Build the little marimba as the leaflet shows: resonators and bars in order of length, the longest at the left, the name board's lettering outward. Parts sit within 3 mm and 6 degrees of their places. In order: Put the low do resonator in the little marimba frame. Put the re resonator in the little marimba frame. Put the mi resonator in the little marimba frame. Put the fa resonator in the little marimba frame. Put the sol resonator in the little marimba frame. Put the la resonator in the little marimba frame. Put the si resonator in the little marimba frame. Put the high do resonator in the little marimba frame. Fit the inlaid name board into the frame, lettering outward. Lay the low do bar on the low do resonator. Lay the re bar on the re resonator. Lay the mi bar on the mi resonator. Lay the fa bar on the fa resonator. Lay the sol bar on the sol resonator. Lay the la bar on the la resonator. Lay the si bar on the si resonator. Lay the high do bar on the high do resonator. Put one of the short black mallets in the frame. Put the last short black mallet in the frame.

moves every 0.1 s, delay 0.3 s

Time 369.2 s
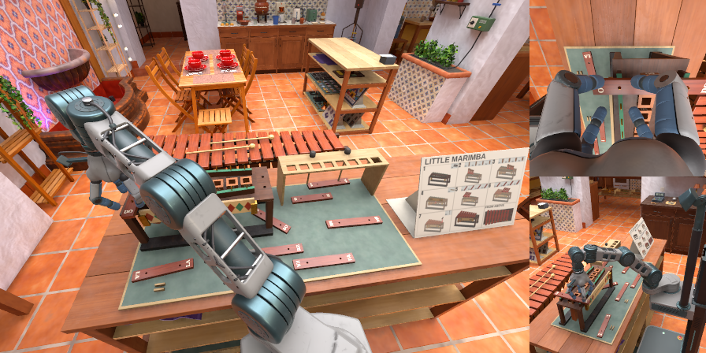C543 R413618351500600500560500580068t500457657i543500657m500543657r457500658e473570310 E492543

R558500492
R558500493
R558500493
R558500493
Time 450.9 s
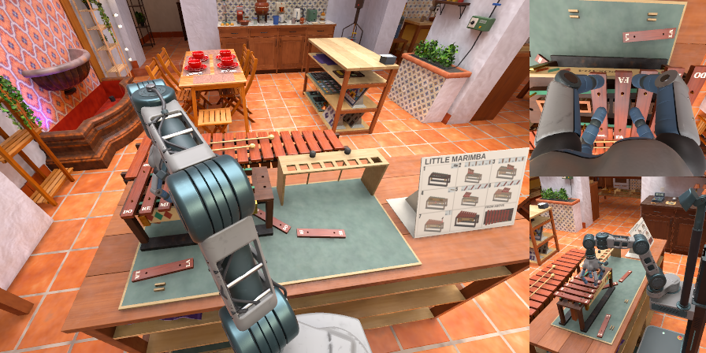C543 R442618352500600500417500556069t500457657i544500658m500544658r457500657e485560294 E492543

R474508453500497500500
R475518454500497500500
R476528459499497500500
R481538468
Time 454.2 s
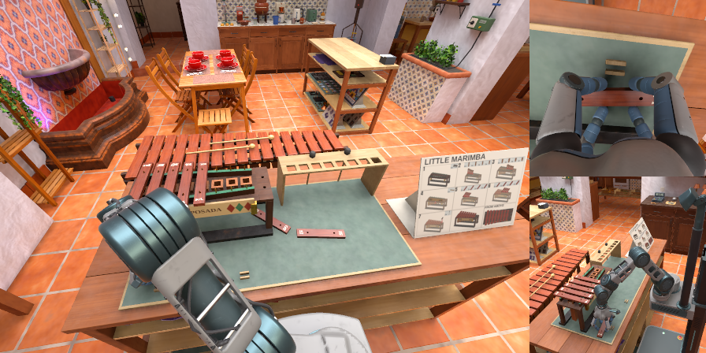C543 R419678324500600500414500551056t500465657i536500658m500540658r463500657e466570289 E492543

Rt500499500i499500500m500493499r499500500
R501501500t500504498i494500497m500494498r506500498
Rt500513495i482500493m500484494r518500494
Rt500520492i472500487m500473488r528500488
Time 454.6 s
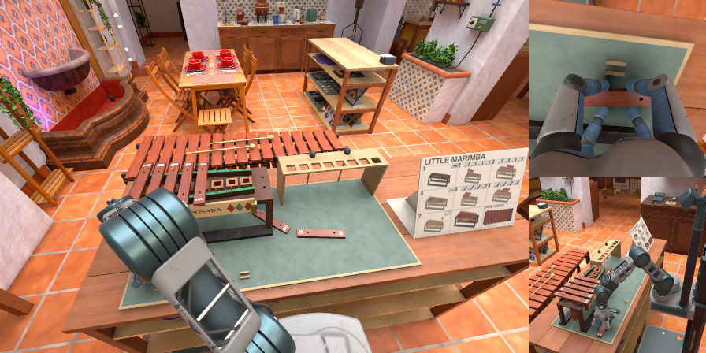C543 R419678324500600500414500551050t500467658i532500658m500536658r464500658e466570289 E492543

Rt500520491i470500485m500470486r530500486
Rt500518492i472500486
hold
hold
R500494500
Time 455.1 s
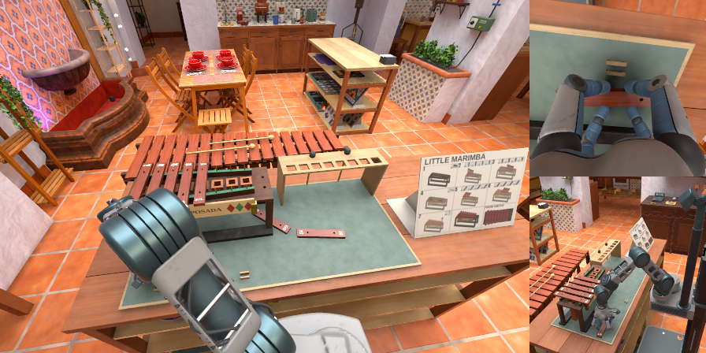C543 R420679324500600500414500551045t500470656i529500657m500534657r467500657e466570289 E492543

R500485499
R496477494
R490475486
R487470481
R489462481
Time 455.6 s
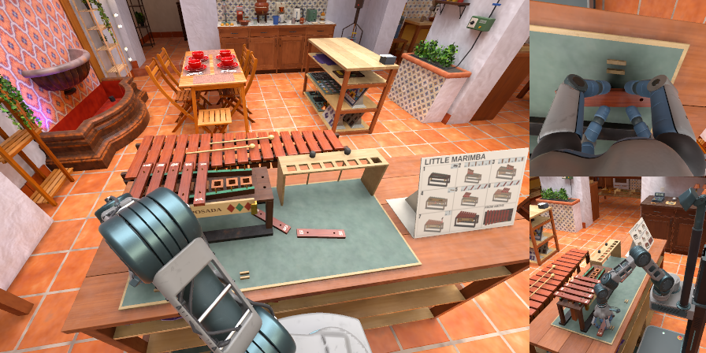C543 R419673323500600500414500551045t500470656i529500657m500534657r467500657e467568287 E492543

R493453487
R497448494
R500446501e512493492
R504446506
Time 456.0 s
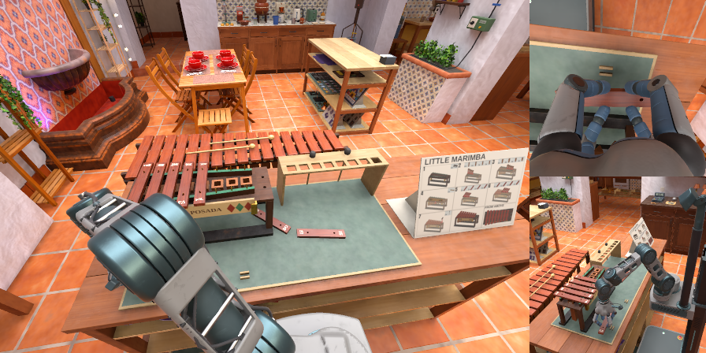C543 R415657316500600500414500551045t500470656i529500657m500534657r467500657e471564281 E492543

R508447511
R513450518
R516460522500503500500
R516473520500509500500
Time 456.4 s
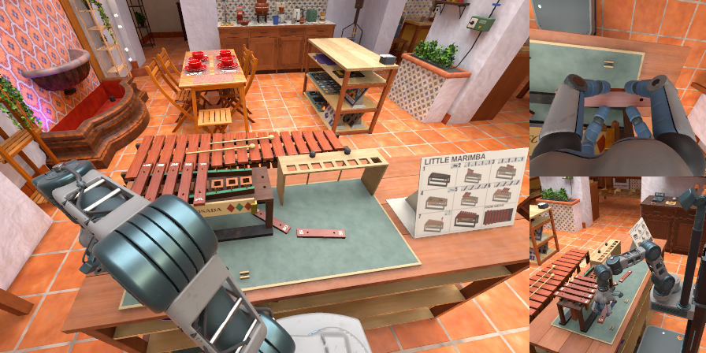C543 R416634318500600500414500551045t500470656i529500657m500534657r467500657e476561279 E492543

R514484517500514499500
R512489515500517499500
R511492514500518500500
R512493515500519500500
